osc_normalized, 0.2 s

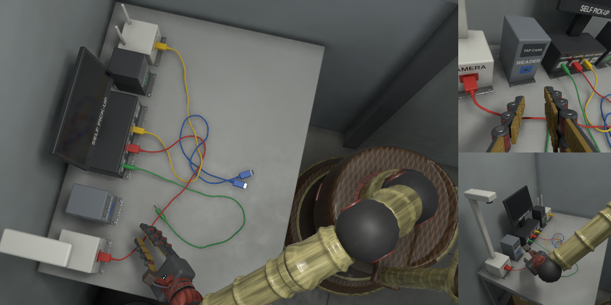R 602 314 102, 68 -45 -58, -30 -89 34, 30. Camera 393 317 1491, 6 -19 -98, -94 -33 0

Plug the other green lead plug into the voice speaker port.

[-0.076, -0.134, -0.079, -0.083, 0.014, -0.178, 0.55]
